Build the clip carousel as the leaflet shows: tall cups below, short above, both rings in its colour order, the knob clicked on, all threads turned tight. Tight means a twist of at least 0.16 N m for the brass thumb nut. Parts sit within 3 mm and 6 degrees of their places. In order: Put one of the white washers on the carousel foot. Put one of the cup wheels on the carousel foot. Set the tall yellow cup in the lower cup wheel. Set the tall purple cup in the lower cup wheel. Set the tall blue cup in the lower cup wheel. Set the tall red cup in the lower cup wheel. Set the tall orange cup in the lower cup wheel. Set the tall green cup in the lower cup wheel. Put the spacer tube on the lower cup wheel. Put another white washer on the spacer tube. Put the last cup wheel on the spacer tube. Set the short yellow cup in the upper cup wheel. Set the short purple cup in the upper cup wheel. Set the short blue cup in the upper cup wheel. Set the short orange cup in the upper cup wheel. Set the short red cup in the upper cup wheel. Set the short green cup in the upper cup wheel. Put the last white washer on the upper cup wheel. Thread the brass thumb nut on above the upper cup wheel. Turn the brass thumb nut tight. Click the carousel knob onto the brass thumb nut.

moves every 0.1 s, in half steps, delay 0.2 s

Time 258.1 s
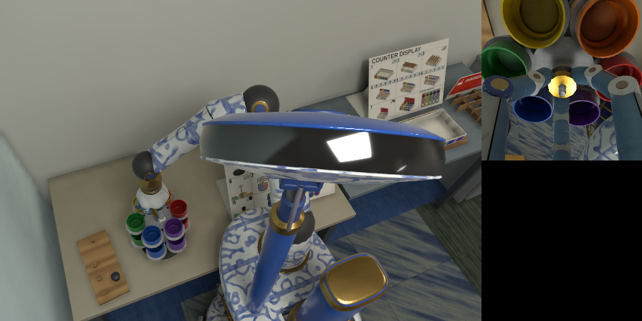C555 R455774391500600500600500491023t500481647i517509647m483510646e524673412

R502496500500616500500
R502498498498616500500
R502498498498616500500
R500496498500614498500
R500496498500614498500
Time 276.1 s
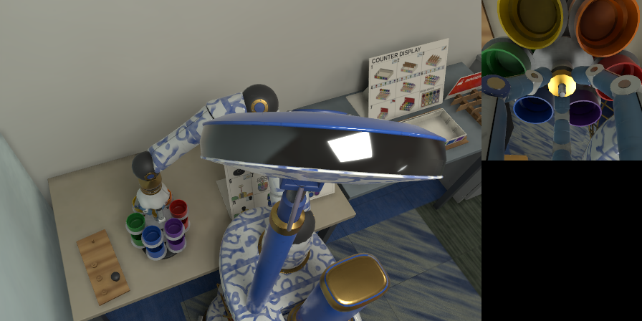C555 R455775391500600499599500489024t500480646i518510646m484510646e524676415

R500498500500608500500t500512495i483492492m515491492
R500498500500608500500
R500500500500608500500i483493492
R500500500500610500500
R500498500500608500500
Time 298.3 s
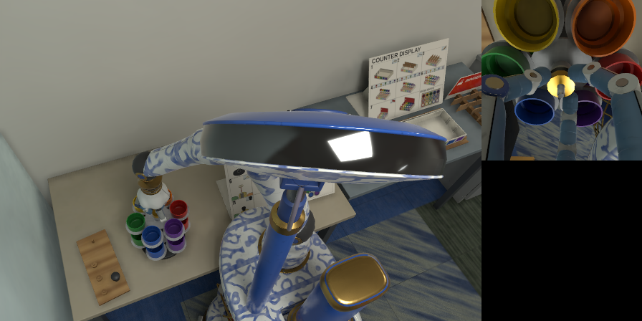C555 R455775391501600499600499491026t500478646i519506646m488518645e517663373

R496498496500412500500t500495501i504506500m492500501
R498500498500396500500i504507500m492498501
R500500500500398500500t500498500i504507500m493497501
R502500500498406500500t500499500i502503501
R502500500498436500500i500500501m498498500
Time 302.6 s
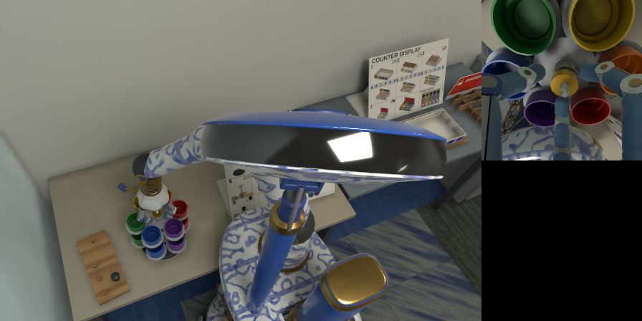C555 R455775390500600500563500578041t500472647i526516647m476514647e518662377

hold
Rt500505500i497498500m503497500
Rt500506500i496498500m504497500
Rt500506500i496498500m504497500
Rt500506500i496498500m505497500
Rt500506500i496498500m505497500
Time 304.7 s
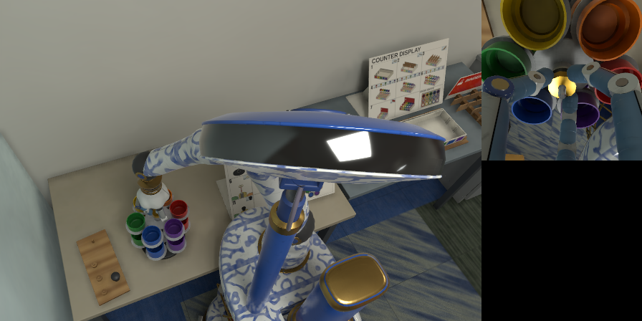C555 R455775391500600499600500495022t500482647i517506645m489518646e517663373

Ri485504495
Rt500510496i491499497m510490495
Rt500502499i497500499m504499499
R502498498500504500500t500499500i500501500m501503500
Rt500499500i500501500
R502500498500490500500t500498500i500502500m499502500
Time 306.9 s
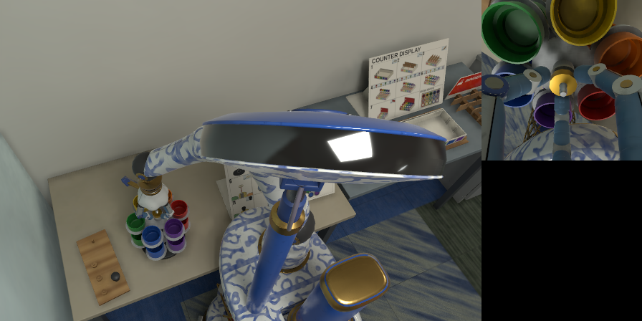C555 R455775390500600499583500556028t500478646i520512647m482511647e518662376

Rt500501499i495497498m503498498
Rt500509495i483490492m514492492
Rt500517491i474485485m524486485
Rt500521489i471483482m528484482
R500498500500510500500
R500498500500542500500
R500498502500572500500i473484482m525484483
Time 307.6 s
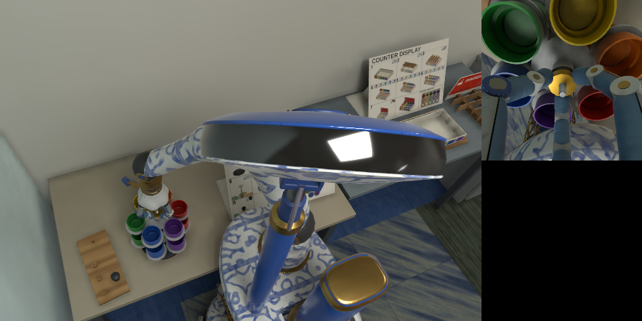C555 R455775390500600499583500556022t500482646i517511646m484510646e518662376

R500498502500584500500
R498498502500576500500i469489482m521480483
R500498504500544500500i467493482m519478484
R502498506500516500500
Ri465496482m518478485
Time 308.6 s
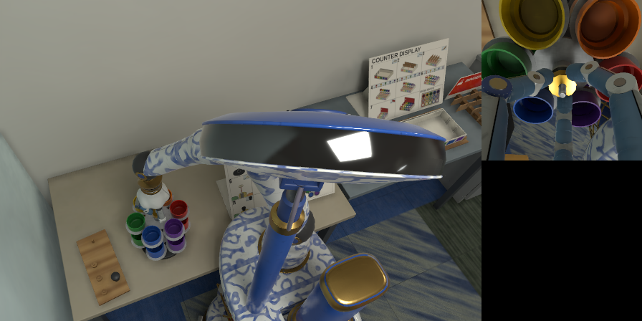C555 R455775391500600499600500495021t500482646i519503646m485512646e517662373

R502500500500528500500i472505488m515476486e491504468
R500498498500518500500t501516492i473506489
Rt501516492m514475486
R502500498500502500500t501515492m514474486
Rt501515492i473506489
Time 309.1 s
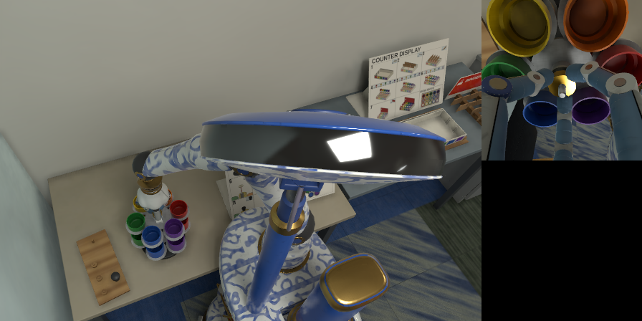C555 R455775391500600499597500475021t500482645i518503645m485513646e516663369

Rt501516492m514474486
Rt501510495i482503493m511483491
Rt500502499i496501499m503496499
R500500498500504500500t500499500i500501500m500501500
Rt500499500i501501500m499501500
R500494500t500498500i500502500m498500500
R502480500500502500500t500498500i501502500m497500500e508496490
R502466500t500493500i505507500m493502500e513492485
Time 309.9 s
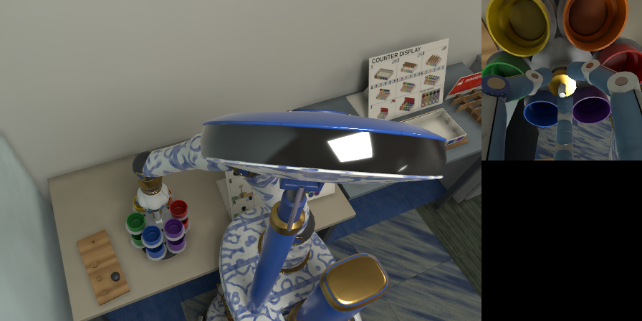C555 R455775391500600499597500474026t500480646i521503646m484514647e516663369

R500456498t500493500i506509500m493502500e519492487
R498454498500498498500i504508501m494501500e518494491
R492464490500494498500t500497501e510496492
R481476479500484500500m498499500
R470484465500472500500i500501500
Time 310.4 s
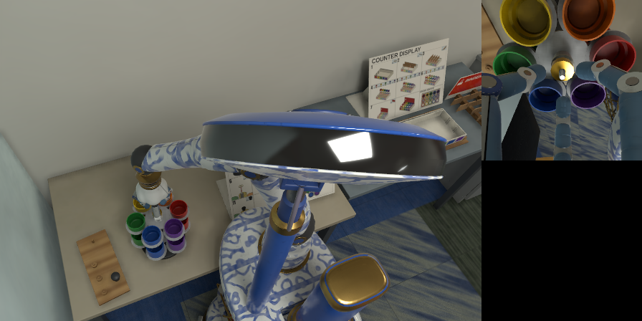C555 R455766390500600499597500474040t500472646i526512646m476516647e520661366

R462488456500460500500
R456496448500448500500
R451504444500442500500
R454514446500440500500
R460524452498438500500
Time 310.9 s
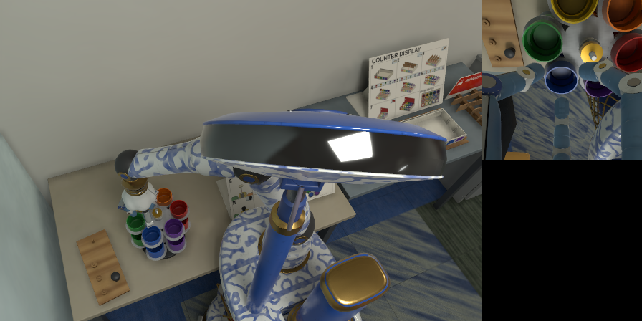C555 R447762381501600500600499503043t500470647i526514647m474515647e517662364

R464532458498438502500
R466538463498438502500
R470546465500438502500
R473552469500440502500
R475558471500440502500
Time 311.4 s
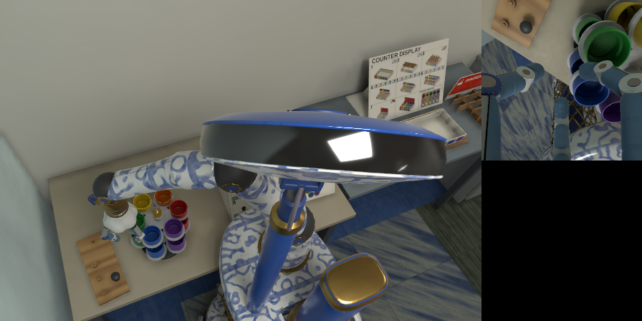C555 R436769368501600499583500556043t500470647i526514647m474515647e507668362

R477560475498440502500
R477566473498438502500
R477570475500440500500
R477572473500440500500
R477572473500444502500
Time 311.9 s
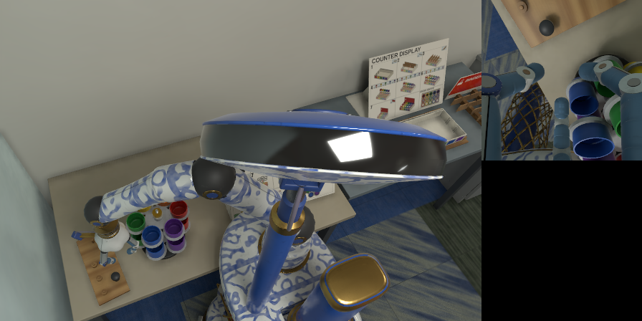C555 R429785361501600499540500592043t500470647i526514647m474515647e496676362

R481564477498452502500
R485554483498462502500
R489544488500478502500
R494534492500492502500
R500518496
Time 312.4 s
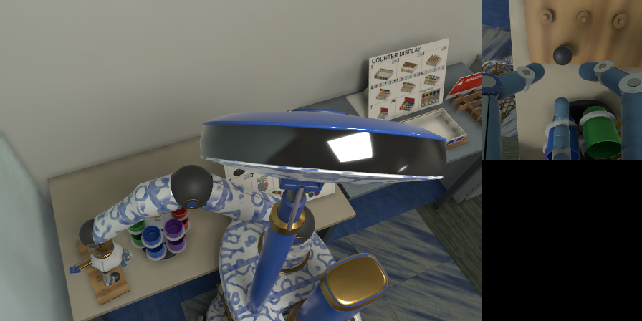C555 R424802354501600499494501600043t500470647i526514647m474515647e486688362

hold
hold
R500500500500500500500
R498506500t500504500i496498500m503498500
R498524502t500506500i495498500m504498500
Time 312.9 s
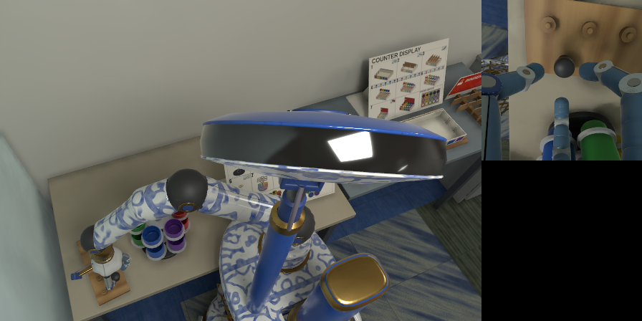C555 R423807354500600499490501600043t500470647i526514647m474515647e484690362

R498538502500498500500t500506500m504498500
R498540502t500506500i495498500m504498500
R498532500t500505500i496497500m504498500
R500518500t500506500i496497500m504497500
Rt500505500i495497500m504497500
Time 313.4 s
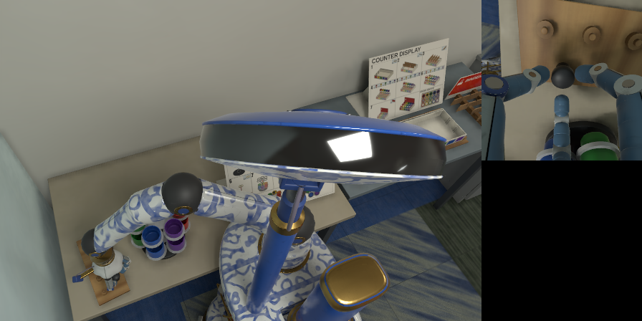C555 R423814354501600499489501599031t500478647i521512647m479512647e481695362

R502500502500502500500t500501500i499500500m505497500
Rt500506497i491495496m508496496
R500500500500500500500t500515492i481489489m518490489
Rt500520489i476486484m523487485
Rt500516492i480489488m518489489
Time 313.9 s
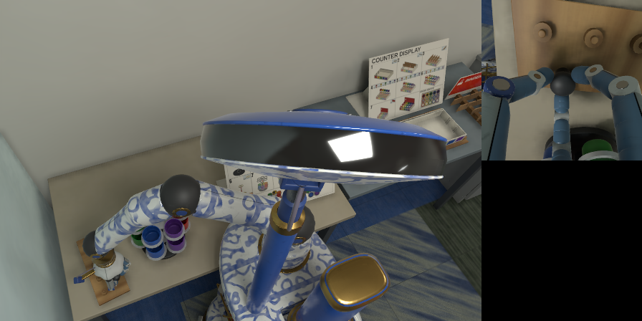C555 R423816354501600499490501600023t500482647i518510647m482510647e480696361

R500494500m518489489
R500482500i479488488m519489489
R502466502t500516492i479488487m520489488
R508448508500498500500
R515430515500494500500t500517491i478487486m521488487
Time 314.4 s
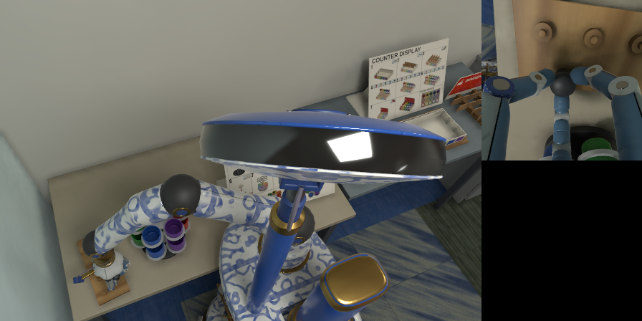C555 R423814354501600499490501599021t500483646i517509646m483510646e481695361

R523410525500488500500t500518490i477487485m522487486
R529396531500484500500t500520489i474485483m524486484
R532392535500480498500t500521489i473484482m526485483
R532390539500478498500
R532390543500476498500
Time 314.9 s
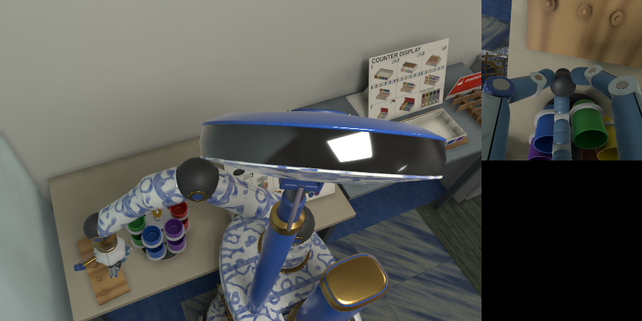C555 R427795358499600499482501598020t500484646i517509646m483510646e491681365

R536392544502476498500
R538398550502474498500
R545408558500472498500
R555424568500470498500
R563446573500470498500
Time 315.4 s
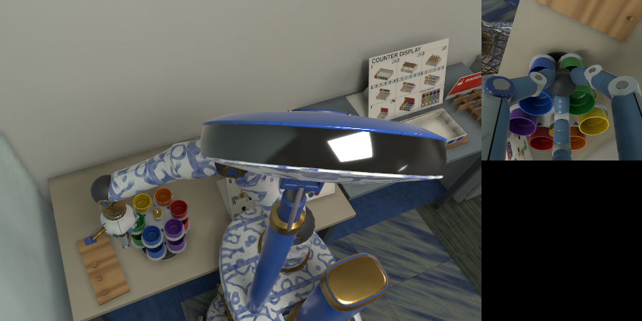C555 R436766370499600500461500592020t500484646i517509646m484510646e509666371

R563472571500474498500
R557492564502480498500
R542508546502486498500
R527512529500492498500
R513508513500496498500
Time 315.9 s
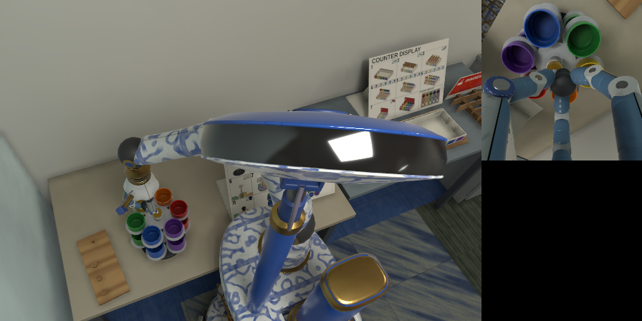C555 R451755387499600499441500580020t500484646i517509646m484510646e525659375

R504502504
hold
hold
R502516498
R506532496498500502500
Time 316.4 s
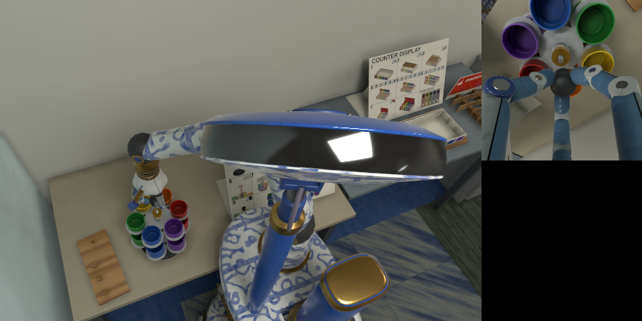C555 R455756391500600499437501578020t500484646i517509646m484510646e527659375

R504534498
R502528500
R500520500
R500514500
R500508500
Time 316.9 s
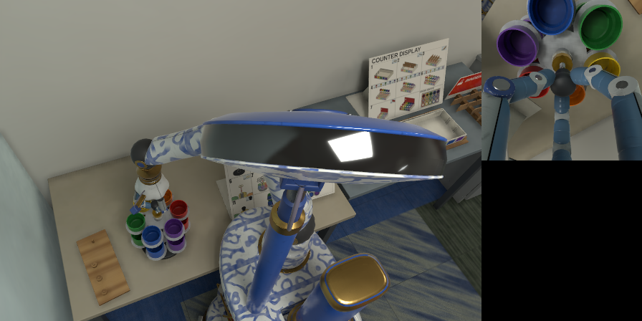C555 R455763390499600498437501578020t500484646i517509646m484510646e525659376

R502508500
R502508500
R500506500
R500504500
hold
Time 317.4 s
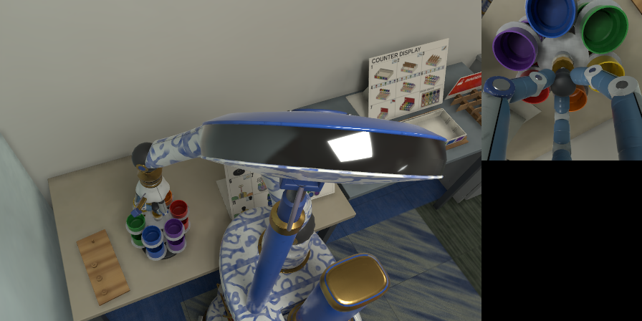C555 R456766390499600498437501578020t500484646i517509646m484510646e524660377

hold
hold
R500504502
R500508502
R500510500
R500508500
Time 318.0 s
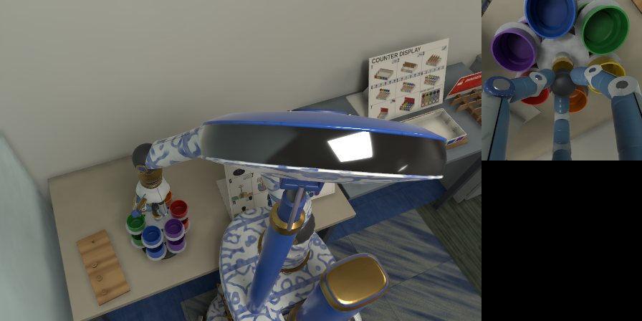C555 R456767390499600498437501578020t500484646i517509646m484510646e523660377

R500510500
R500514500
R500518500
R500520500500500500500
R500520500
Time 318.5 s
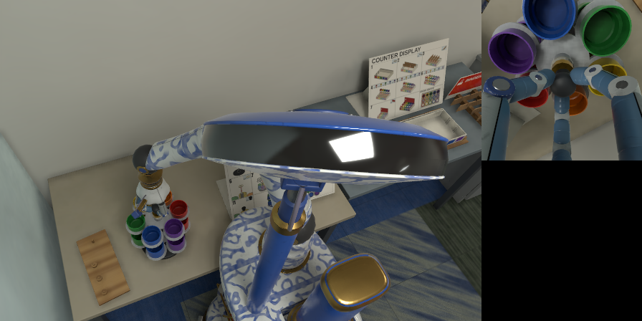C555 R455768390499600499437500578020t500484646i517509646m484510646e522660377

hold
R500514502
R500506502
R500500500
R500494500
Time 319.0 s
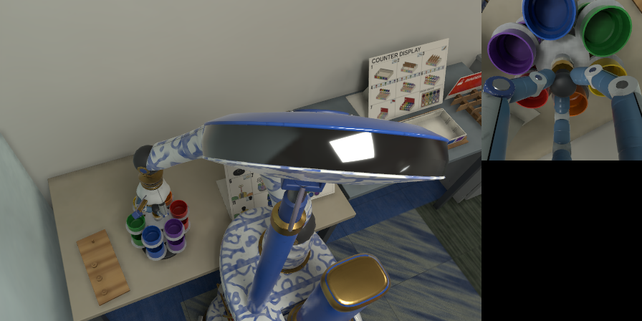C555 R455768390499600499437500578020t500484646i517509646m484510646e523660377

R500494500
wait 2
Rt500511495i485492493m514492493
Rt500501500i499500500m501500500
R500496500500502500500t500499500i501500500m499500500
R500494500t500499499i501500499m499501499
R500484500500502500500t500498499i501501499m499501499
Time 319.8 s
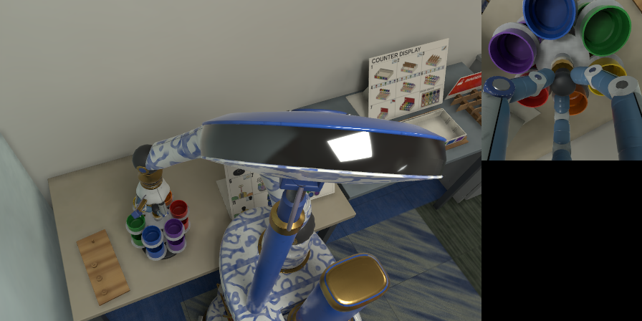C555 R455768390499600498437501578022t500483647i518510647m483510647e523660377

R502468500t500498500i502501500m498501500
R502450500t500491500i507504500m493504500
R500432500t500486500i511507500m488507500
R502414494t500483500i514509500m485509500
R503404488t500485500i513508500m487508500
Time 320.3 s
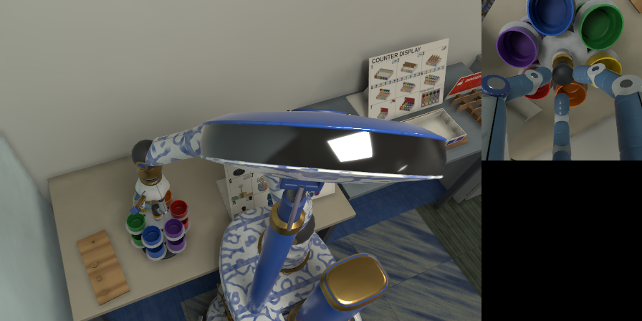C555 R456761390499600499438500579031t500478646i521511646m479512646e526659376

R509412478502498498500m492504500
R513432469
R514460461
R516484459
R513506467500498498500
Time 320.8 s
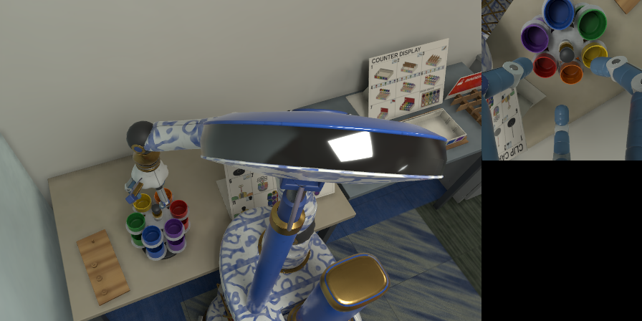C555 R457739386499600500438500578069t500458646i537521646m463521646e536656372

R507518478
R504516490
R502506496
hold
hold
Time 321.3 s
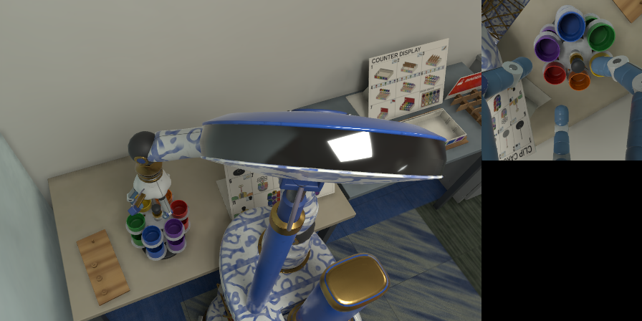C555 R460740379500600500437500578069t500457646i537521646m463521646e538655370

hold
hold
hold
hold
hold
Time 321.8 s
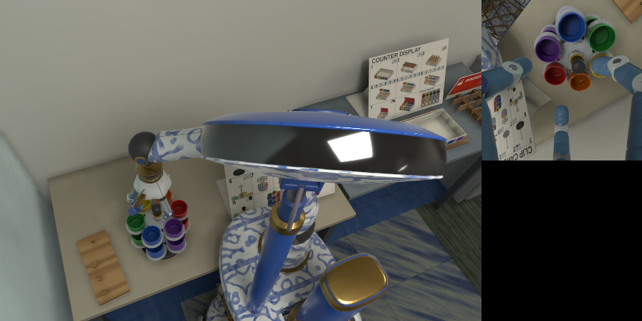C555 R460740379500600500437500578069t500457646i537521646m463521646e538655370

hold
hold
hold
hold
hold
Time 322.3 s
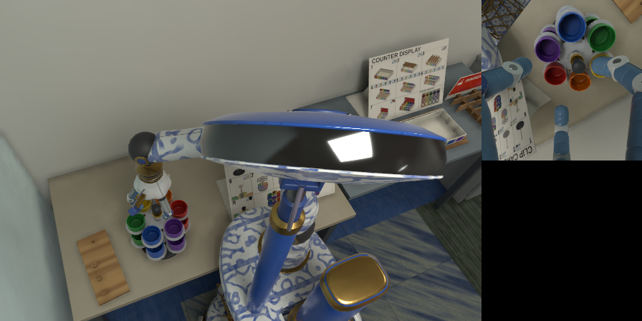C555 R460740379500600500437500578069t500457646i537521646m463521646e538655370

done
